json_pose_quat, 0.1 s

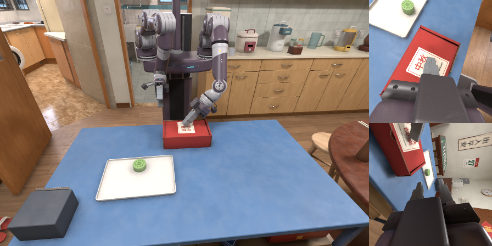R 445 -121 151, 95 -2 -32, 32 -1 95, 40. L 555 -5 90, 19 -69 -70, -97 -25 -1, 0. Base. Camera 1270 -96 566, -83 10 -55, 11 99 1
{"right": {"position": [0.445, -0.121, 0.151], "rotation": [0.417, 0.580, 0.567, 0.409], "gripper": 0.040}, "left": {"position": [0.555, -0.005, 0.090], "rotation": [0.231, 0.728, -0.567, 0.308], "gripper": 0.000}, "base": [0.000, 0.000, 0.000]}

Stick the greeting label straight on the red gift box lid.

{"right": {"position": [0.444, -0.121, 0.152], "rotation": [0.419, 0.580, 0.566, 0.409]}, "left": {"position": [0.534, -0.004, 0.084], "gripper": 0.004}}
